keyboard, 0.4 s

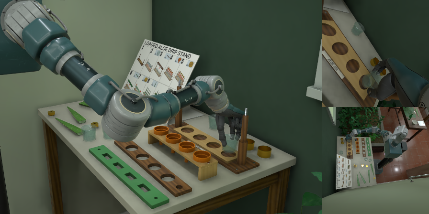R 230 525 1111, 15 98 -14, 66 0 75, 47, tips 15 15 124, 24 76 126, 6 77 126, -10 43 55, -22 42 50. Base. Camera 595, 0 35 94, 100 -1 0

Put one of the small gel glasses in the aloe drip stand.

> a1 f15 s1 x15
